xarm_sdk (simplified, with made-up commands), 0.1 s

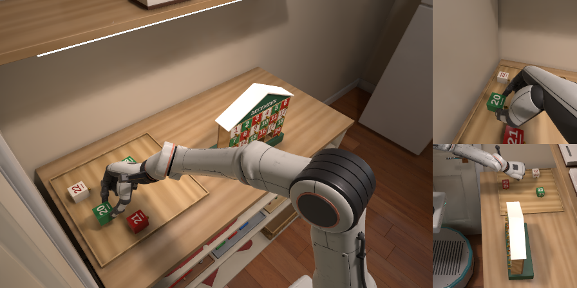R 650 288 84, -7 51 -86, 100 8 -3, 20, tips 21 37 176, 22 96 178, 9 61 94, -14 58 84, -30 57 76. Base. Camera 89 345 852, 55 -44 -71, -58 -81 6
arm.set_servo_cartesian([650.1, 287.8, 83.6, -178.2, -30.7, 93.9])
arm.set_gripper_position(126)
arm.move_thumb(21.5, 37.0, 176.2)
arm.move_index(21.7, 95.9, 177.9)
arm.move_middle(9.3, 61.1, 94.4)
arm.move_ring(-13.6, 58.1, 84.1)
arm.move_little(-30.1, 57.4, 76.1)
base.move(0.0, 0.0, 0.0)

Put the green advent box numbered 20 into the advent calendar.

arm.set_servo_cartesian([633.9, 228.1, 102.7, -175.0, -29.2, 82.6])
arm.set_gripper_position(34)
arm.move_thumb(23.8, 62.0, 169.5)
arm.move_index(24.7, 71.5, 171.1)
arm.move_middle(9.3, 61.0, 91.8)
arm.move_ring(-14.6, 58.8, 81.4)
arm.move_little(-30.1, 58.5, 73.1)
